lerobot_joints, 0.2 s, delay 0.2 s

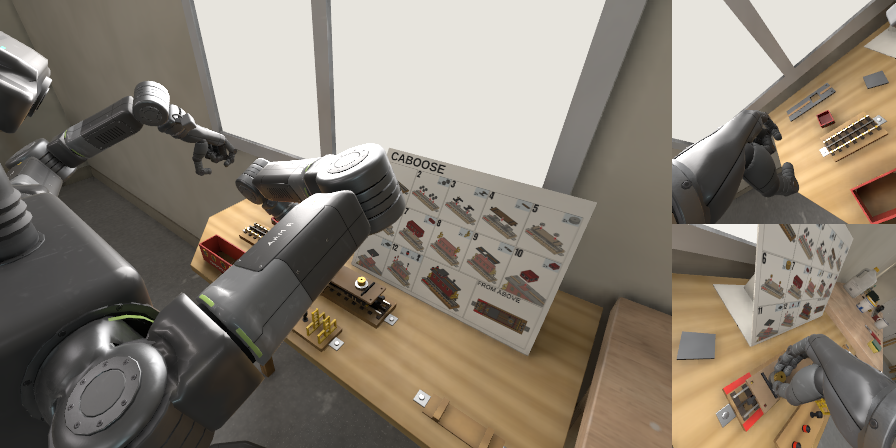R joints 107 2 -109 92 82 -103 148, 463 -12 78, 3 -1 -100, 49 -87 3, 13, tips 15 33 125, 24 59 125, 7 62 125, -10 43 56, -22 42 51. L joints 78 73 -52 120 72 -86 43, 449 326 197, 0 0 -100, -100 0 0, 23, tips 17 -20 106, 17 -74 107, 6 -44 74, -10 -40 66, -21 -39 59. Torso joints 264. Base. Camera 26 -451 586, 62 55 -56, 65 -76 -3
{"right_j1.pos": 107.4, "right_j2.pos": 1.6, "right_j3.pos": -109.4, "right_j4.pos": 91.5, "right_j5.pos": 82.3, "right_j6.pos": -103.0, "right_j7.pos": 147.7, "right_grip.pos": 13, "right_thumb_x.pos": 14.7, "right_thumb_y.pos": 32.8, "right_thumb_z.pos": 124.7, "right_index_x.pos": 24.5, "right_index_y.pos": 59.4, "right_index_z.pos": 125.1, "right_middle_x.pos": 6.6, "right_middle_y.pos": 61.6, "right_middle_z.pos": 125.3, "right_ring_x.pos": -9.8, "right_ring_y.pos": 43.2, "right_ring_z.pos": 56.0, "right_little_x.pos": -21.7, "right_little_y.pos": 41.5, "right_little_z.pos": 50.8, "left_j1.pos": 78.3, "left_j2.pos": 72.5, "left_j3.pos": -51.6, "left_j4.pos": 119.9, "left_j5.pos": 71.7, "left_j6.pos": -86.1, "left_j7.pos": 43.0, "left_grip.pos": 24, "left_thumb_x.pos": 16.7, "left_thumb_y.pos": -20.4, "left_thumb_z.pos": 106.5, "left_index_x.pos": 16.6, "left_index_y.pos": -73.7, "left_index_z.pos": 107.3, "left_middle_x.pos": 6.4, "left_middle_y.pos": -43.8, "left_middle_z.pos": 74.1, "left_ring_x.pos": -9.7, "left_ring_y.pos": -40.2, "left_ring_z.pos": 66.3, "left_little_x.pos": -21.2, "left_little_y.pos": -39.0, "left_little_z.pos": 59.4, "t1.pos": 264.1, "forward.pos": 0.0, "left.pos": 0.0, "turn_left.pos": 0.0}

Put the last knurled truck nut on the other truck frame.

{"right_j1.pos": 110.0, "right_j2.pos": 7.2, "right_j3.pos": -110.7, "right_j4.pos": 101.5, "right_j5.pos": 74.6, "right_j6.pos": -93.4, "right_j7.pos": 131.8, "right_grip.pos": 20, "right_thumb_x.pos": 14.7, "right_thumb_y.pos": 29.5, "right_thumb_z.pos": 124.5, "right_index_x.pos": 24.5, "right_index_y.pos": 64.0, "right_index_z.pos": 125.0, "right_middle_x.pos": 6.5, "right_middle_y.pos": 63.8, "right_middle_z.pos": 124.8, "right_ring_x.pos": -9.9, "right_ring_y.pos": 43.4, "right_ring_z.pos": 56.0, "right_little_x.pos": -21.0, "right_little_y.pos": 40.8, "right_little_z.pos": 51.5, "left_j1.pos": 78.4, "left_j2.pos": 72.5, "left_j3.pos": -51.5, "left_j4.pos": 120.0, "left_j5.pos": 71.8, "left_j6.pos": -86.3, "left_j7.pos": 43.0, "left_grip.pos": 25, "left_thumb_x.pos": 16.2, "left_thumb_y.pos": -19.8, "left_thumb_z.pos": 106.6, "left_index_x.pos": 16.6, "left_index_y.pos": -73.8, "left_index_z.pos": 107.3, "left_middle_x.pos": 6.4, "left_middle_y.pos": -43.7, "left_middle_z.pos": 73.7, "left_ring_x.pos": -9.8, "left_ring_y.pos": -40.5, "left_ring_z.pos": 65.7, "left_little_x.pos": -21.0, "left_little_y.pos": -39.0, "left_little_z.pos": 59.4, "t1.pos": 263.4, "forward.pos": 0.0, "left.pos": -0.2, "turn_left.pos": 0.0}
